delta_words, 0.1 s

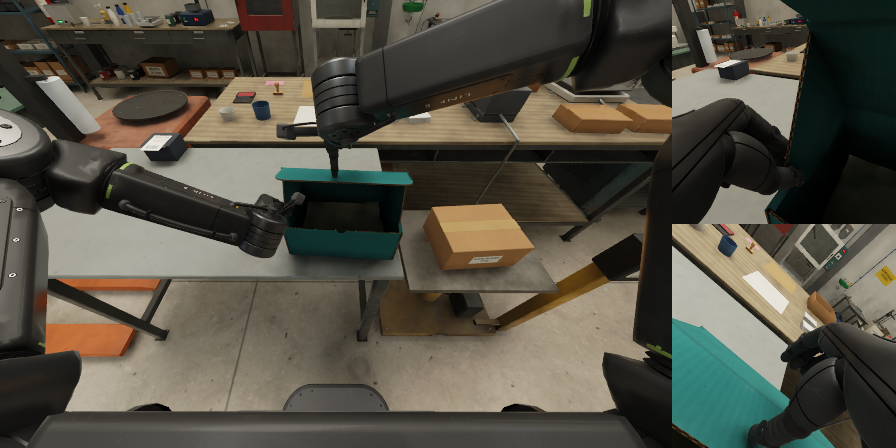R 0 266 400, 0 98 17, 3 -17 98, 67, tips 13 -1 104, 17 79 105, 3 79 105, -10 79 102, -24 80 90. L -132 417 396, 32 78 53, 75 13 -65, 3, tips 12 -27 106, 21 -47 107, 5 -40 103, -8 -36 47, -19 -36 43. Base. Head 0 50. Camera 578, 0 77 64, 100 0 0

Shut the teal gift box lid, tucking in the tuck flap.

R down 10 near 2 tipaway 0 open 5t499496499i500499500m500500500r500501500l501500500 L up 2 cw 1 close 3t496482494i498509497m500500500r500500500l500500500 B500500500 E501500
